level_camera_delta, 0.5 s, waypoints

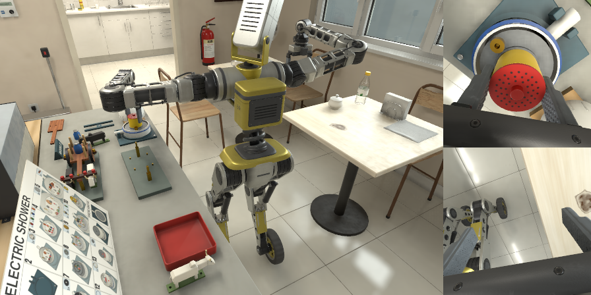R 400 456 1479, 0 100 0, 94 0 34, 110. L -421 611 1206, 0 100 0, -88 0 48, 59. Base. Camera 697, 0 54 84, 100 1 0

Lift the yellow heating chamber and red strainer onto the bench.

R500500500 L499456499500500500494
